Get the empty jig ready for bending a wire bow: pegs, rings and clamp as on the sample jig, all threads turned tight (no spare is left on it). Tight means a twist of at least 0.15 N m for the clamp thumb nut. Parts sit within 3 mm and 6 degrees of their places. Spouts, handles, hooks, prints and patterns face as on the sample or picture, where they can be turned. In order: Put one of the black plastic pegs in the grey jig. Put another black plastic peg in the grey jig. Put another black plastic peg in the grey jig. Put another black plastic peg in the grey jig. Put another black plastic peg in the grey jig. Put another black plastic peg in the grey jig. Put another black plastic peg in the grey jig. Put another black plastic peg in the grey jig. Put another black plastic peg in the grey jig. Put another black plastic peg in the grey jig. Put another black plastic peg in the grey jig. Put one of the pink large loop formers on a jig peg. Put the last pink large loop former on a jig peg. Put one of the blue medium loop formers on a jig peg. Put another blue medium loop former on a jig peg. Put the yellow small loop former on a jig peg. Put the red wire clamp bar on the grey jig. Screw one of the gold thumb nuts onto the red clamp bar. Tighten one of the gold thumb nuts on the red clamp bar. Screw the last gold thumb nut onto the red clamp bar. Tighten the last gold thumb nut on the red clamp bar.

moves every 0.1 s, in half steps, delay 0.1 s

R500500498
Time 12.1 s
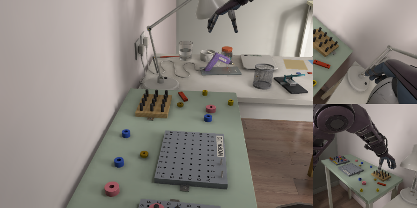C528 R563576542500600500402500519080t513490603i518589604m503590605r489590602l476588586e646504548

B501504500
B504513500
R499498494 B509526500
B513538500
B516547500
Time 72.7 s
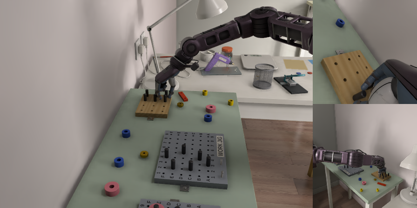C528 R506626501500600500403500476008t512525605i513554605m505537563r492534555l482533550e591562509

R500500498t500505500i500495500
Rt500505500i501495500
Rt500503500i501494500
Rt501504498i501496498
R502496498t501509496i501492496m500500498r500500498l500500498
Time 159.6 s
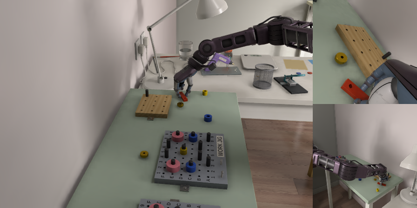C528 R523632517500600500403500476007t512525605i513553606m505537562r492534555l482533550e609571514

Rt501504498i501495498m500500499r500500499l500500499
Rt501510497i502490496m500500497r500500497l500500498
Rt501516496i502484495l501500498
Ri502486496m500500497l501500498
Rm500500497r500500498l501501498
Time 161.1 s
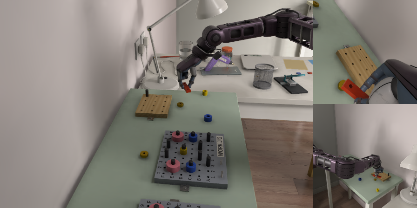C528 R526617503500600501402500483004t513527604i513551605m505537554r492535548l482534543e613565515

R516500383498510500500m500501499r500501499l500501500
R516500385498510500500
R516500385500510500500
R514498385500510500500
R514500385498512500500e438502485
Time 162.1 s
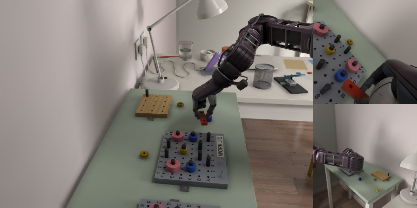C528 R533617445500600500400500500005t513527604i513551605m505538553r492535547l482535543e589568508

R516498383498510498500e380422406
R516498385500510500500e382396379
R516500387500512500500e395394354
R517502389500512500500e416414343
R517508391500510498500e436440343
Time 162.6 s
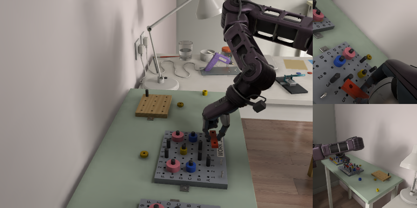C528 R538617414500600500401500510005t513527604i513551605m505538553r492535547l482535543e556545474

R513516412500508500500e458466370
R509528444500506500500e475486408
R505528475e488498449
R503516492e495500478
R502504498
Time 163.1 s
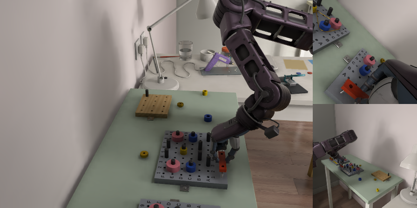C528 R540623402500600500401500515005t513527604i513551605m505538553r492535547l482535543e550541453

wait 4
R500500500
hold
hold
R502500500
hold
hold
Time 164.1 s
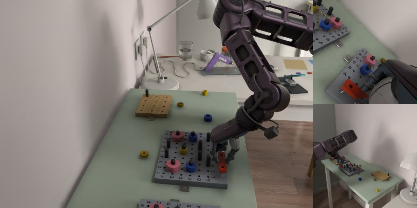C528 R540623402500600500401500514005t513527604i513551605m505538553r492535547l482535543e550541453

R502500498500502500500
R501500496e501492488
R501504496e502486482
R500506496e502486482
R500510498e501494488
R500508498
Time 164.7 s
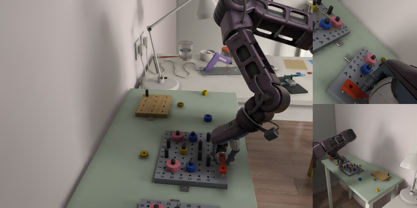C528 R539624402500600500401500515005t513527604i513551605m505538553r492535547l482535543e550539450

R502510500
R502510500
R502510500
R502510498
R502510498
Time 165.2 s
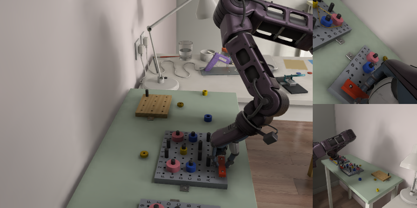C528 R540626402500600500401500515005t513527604i513551605m505538553r492535547l482535543e549541450

R500510498
R500508500t500507498i501492498
Rt500501500i500499500
R502502498t500498500i500502500
Rt500496500i500504500
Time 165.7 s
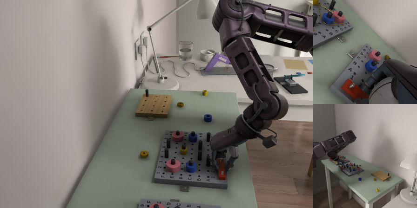C528 R539628402500600500401500515007t512526604i513552606m505538553r492535547l482535543e549542449

hold
Ri500503500
hold
Ri499503500
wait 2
Ri500502500
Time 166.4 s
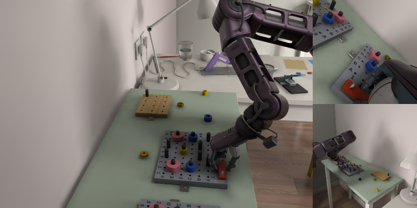C528 R540628402500600500401500515012t512522604i512557605m505538553r492535547l482535543e549543449

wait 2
R500482500
R500462500t500495500i500507500m500499502r500500501l500500501
R496448500500496500500t500494500i500505500m500500505r500498503l500498504
R488448503500490500500m500500505r500499505l500499503e521452526
R458458517500480500500m500500505l501498504
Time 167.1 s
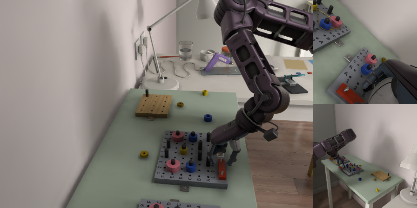C528 R539621402500600500401500514019t512518604i512562605m505538556r492534549l482534545e552535453

R427474531500470500500m500499504r500500502l501499503e526492581
R404488542500464500500m500499504r500500502e525514592
R399496545500462500500m500499503e523516574
R396498543500460502500r500500502l500500502
R396500541500458502500e512524545
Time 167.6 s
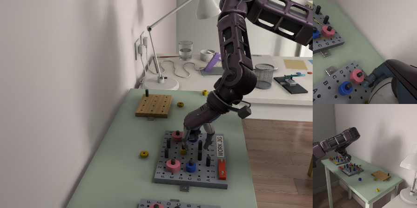C528 R521616410501600500401501490020t512517604i512563605m505537561r492534553l482533549e557535468

R396500543500460500500r500500502l500500501e505542540
R396502543500460500500e497552529
R404512540500462502500e489556511
R417526532498464502500e484556498
R448540520500474502500
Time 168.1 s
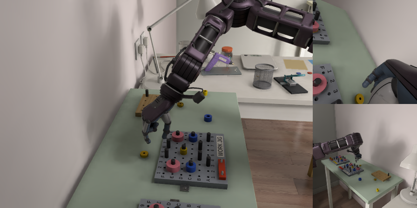C528 R494618422501600500411501454020t512517604i512563605m505536562r492534555l482533550e557547476

R475544509500482502500
R494532501
R500514498500496502500
hold
hold
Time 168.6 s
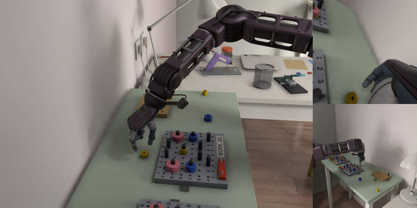C528 R488625424500600500417500444020t512517604i512563605m505536562r492534555l482533550e555554475

hold
R504512498t500502500i500498500
R503526496t501507499i501494499m500500499r500500499l500500499
R503534496t500502500i500499500m500501500r499500500l501500500
R502528498t501506499i501495499m500500499r500500499l500500499
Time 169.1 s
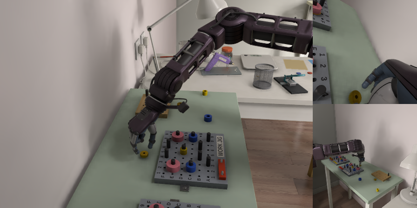C528 R489630424500600500417500444014t513521604i513559605m505536561r492534555l482533550e555557475

R502518498t500502501i500498501m500500501r500500501l500500501
R502508498
Rt499499501i499498501
Rt500497500i500496500
Ri500495500
Rt500498500i500494500
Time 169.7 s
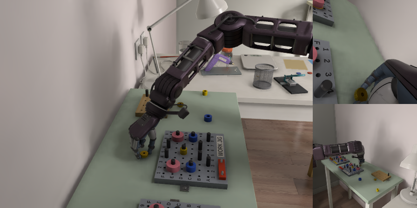C528 R489632424500600500417500444013t513521605i513555606m505536562r492534556l482533551e554558474

Ri500494500
Rt500502500i500498500
Rt501508499i501495498m500500499r500500499l500500499
R502488498t501513497i502492496m500500497r500500497l500500498
R502468498t501514497i502489496l501500498e502478502
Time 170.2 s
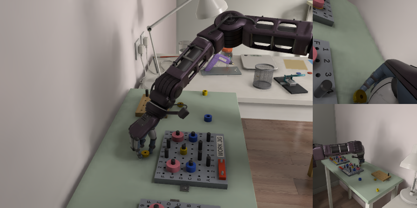C528 R489632424500600500417500444011t513520605i513552606m505536562r492534555l482533550e554558474

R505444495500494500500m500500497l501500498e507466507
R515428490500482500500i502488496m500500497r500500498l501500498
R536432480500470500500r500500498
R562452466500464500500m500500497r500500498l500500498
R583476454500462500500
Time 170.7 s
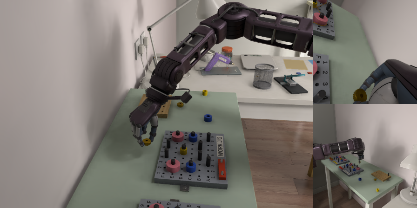C528 R493618421500600500425500433010t513521605i514552605m505537557r492534552l483533547e558551479

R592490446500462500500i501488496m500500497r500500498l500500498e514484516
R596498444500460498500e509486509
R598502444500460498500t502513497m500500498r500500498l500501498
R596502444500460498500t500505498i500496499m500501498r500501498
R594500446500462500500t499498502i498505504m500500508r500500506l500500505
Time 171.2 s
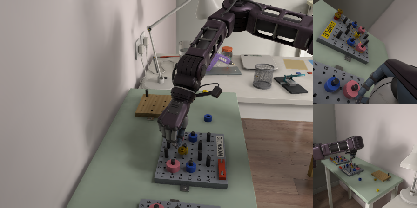C528 R516617408500600500452500412000t514532602i515541602m506537554r492534549l482533544e560548481

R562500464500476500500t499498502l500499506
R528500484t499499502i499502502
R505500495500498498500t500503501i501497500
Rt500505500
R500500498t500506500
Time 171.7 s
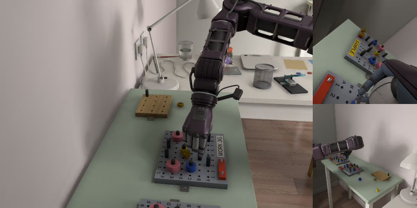C528 R526617403500600500465500406000t513531605i514544606m506537562r492534555l482533550e560548481

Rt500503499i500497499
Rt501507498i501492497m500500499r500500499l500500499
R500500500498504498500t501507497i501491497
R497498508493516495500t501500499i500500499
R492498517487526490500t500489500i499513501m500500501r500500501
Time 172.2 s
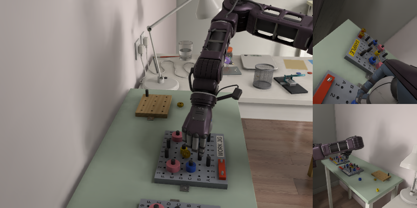C528 R526617403501600499463499407000t512534604i514542605m506537561r492534555l482533549e560549482

R489498522484532488500t500484500i498522501l500500501
R489498522482534486500i499518499
R491498521482534486500t500491500i499510499
R491498521482534486500
R491500521484534488500e519500522
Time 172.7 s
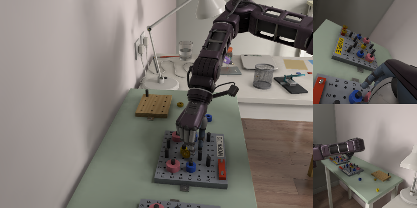C528 R523616408510598483438492422018t512518604i513561605m506537562r492534556l482533550e565551489

R491500521484534488500
R491498521484534488500
R491500521484534486500
R491500521482534486500
R491500521482534486500
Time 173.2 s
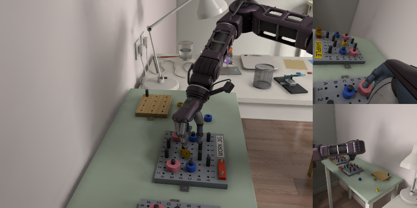C528 R521616414513593466417491444019t513517604i513562605m506537562r492534556l482533550e570554494

R493498521484532488500
R493500521484532488500
R491502521484534488500
R492506519482534486500
R494514515482534486500
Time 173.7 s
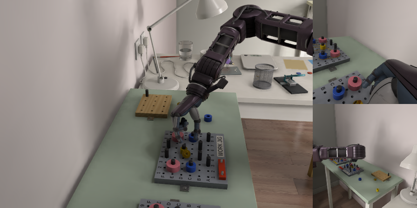C528 R518616419511585449404495472019t513517604i513562605m506537562r492534556l482533550e575560499

R497520506484530488500
R498526498491518493500
R499526492
R501516492
R501506496
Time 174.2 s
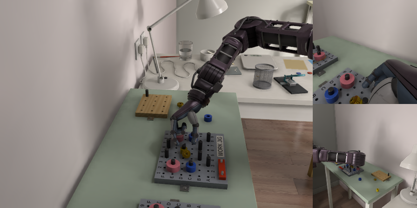C528 R517621420507580440401500488019t513517604i513562605m506537562r492534556l482533550e577569500

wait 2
Rt500501500i500499500
R501502496
R501506496500498500500e496496497
R501508494
R501508494
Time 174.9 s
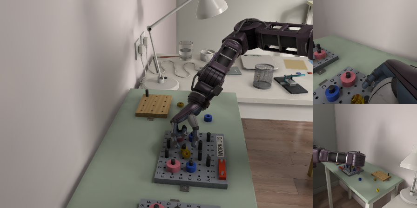C528 R518622419508580440401500488018t513518604i513561605m506537562r492534556l482533550e576569500

R501510494502498500500
R501508494
R501508494
R501510494
R501510494
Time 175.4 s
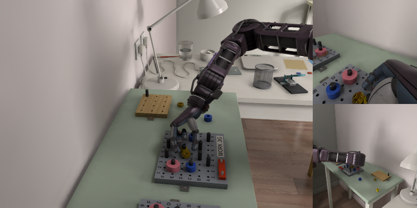C528 R518625418508580441401500486018t513518604i513561605m506537562r492534556l482533550e575570499

R501508494
R501508494
R503510494
hold
R502498500
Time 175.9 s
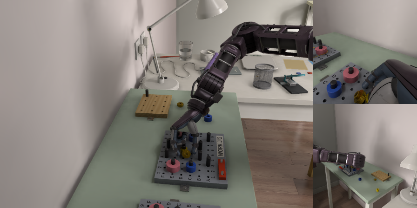C528 R518627417508580441401500486018t513518604i513561605m506537560r492534556l482533550e575572498

hold
Rm499500502
hold
hold
hold
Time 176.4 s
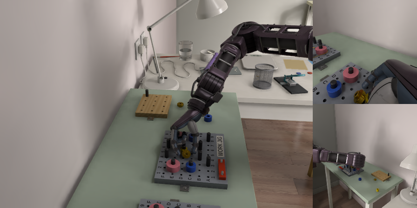C528 R518626418508580441401500486018t513518604i513561605m505536562r492534556l482533550e575571499

Rm500500501
R502500498504500501500t500501500
R502500498515498504500
R501498496527498505500
R501498492533498504500
R501500490535498506500
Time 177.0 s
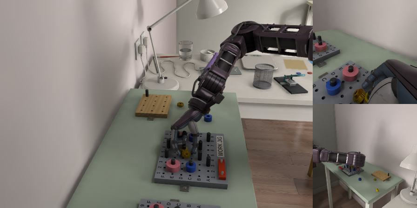C528 R518626418507587451401500486017t513519604i513561605m505536563r492534556l482533550e572570497

R503502490535500506500
R503500492531500504500
R501502494519500504500
hold
R502502498502500500500
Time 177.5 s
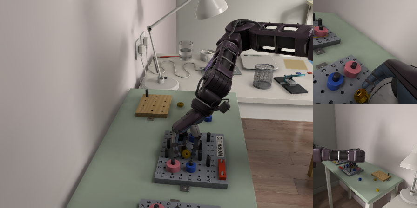C528 R518627417504596472401499485017t513519604i513561605m505536563r492534556l482533550e567568492

hold
hold
Rt500502500i500497500
R500498498t500505500i500495500
Ri500495500
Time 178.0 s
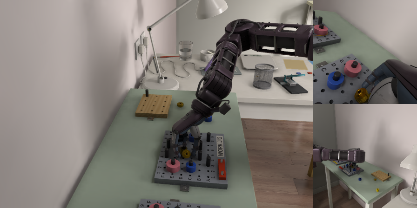C528 R518627417504596473401500485015t513520604i513559605m505536563r492534556l482533550e567568492

Rt500505500i500494500
Rt500504500i500494500
Rt500500499i500498500
Rt500505498i501494498m500500499r500500499l501500499
Rt501511497i502489496m500500497r500500497l501500498
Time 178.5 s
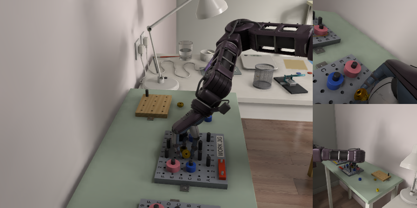C528 R518627417504596472401500485010t513522604i513555606m505536563r492534555l482533550e567568492

Rt501514496i502487495
R502490498m500500497l501500498
R502476498t501514496i501488496m500500497r499500498l500500498
R502458500504498501500r499500498e498462500
R503444506513494504500m500500497r500500498l500500498
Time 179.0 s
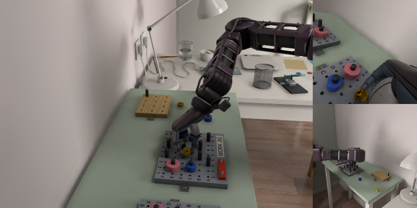C528 R518623417504596473401500485009t513523604i513553605m505537558r492534552l482533547e567564492

R504442520521492509500
R508450535530490512500m500500497r500500498l500501498
R510468551534488514500
R511484561536486514500
R512496563534486514500m500501498r500501498l500501498
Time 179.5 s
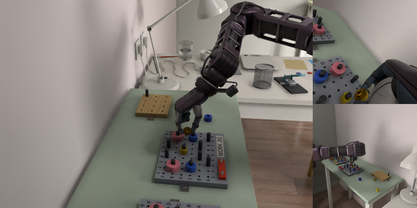C528 R519613428495600497403495475009t513523604i513554605m505537555r492534549l482534545e571554495

R512498565534486514500e533484526
R512500565534488514500e531486520
R512500565536488514500
R512500563536488514500r500501499
R512500563534486514500
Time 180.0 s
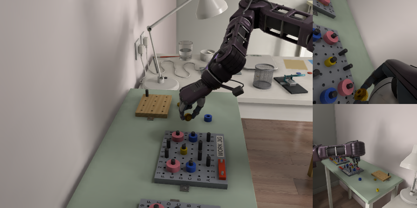C528 R522613445482595525408492462009t513523604i513554605m505538553r492535548l482535543e579551501

R512502565534488514500
R512502565536488514500
R512502565536488514500
R512504563534486514500
R512516561534486514500e550534526
